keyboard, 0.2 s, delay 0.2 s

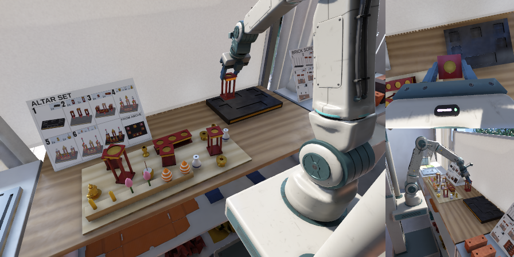R 145 337 839, -16 88 45, 94 1 33, 55. Base. Camera 587, -4 60 80, 100 6 0

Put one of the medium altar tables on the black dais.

> d28 f8 w37 q1 j1 x5
